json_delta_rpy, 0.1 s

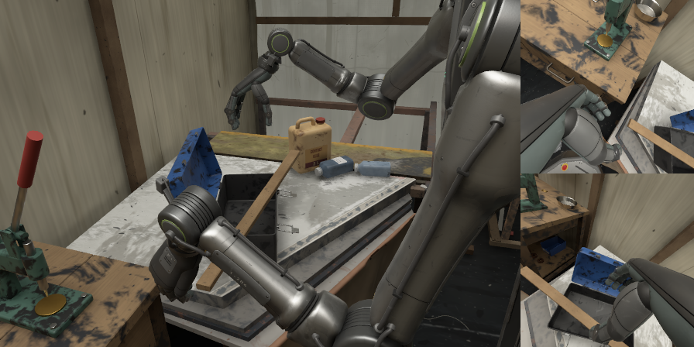R 651 -346 1031, -15 16 -98, 98 17 -13, 87, tips 18 3 148, 25 109 149, 5 109 149, -15 110 145, -33 111 128. L 577 184 939, 3 -77 -63, -59 -52 61, 60, tips 18 -17 148, 25 -95 149, 5 -95 149, -15 -95 145, -33 -98 130. Camera 171 780 1505, 33 -82 -47, -93 -35 -5

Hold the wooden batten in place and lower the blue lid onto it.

{"right": {"position": {"x": 12.7, "y": 11.7, "z": -1.9}, "rotation": {"roll": 0.2, "pitch": 0.7, "yaw": 0.5}}, "left": {"position": {"x": -1.9, "y": -5.0, "z": -8.3}, "rotation": {"roll": -3.1, "pitch": 1.3, "yaw": 2.6}}}
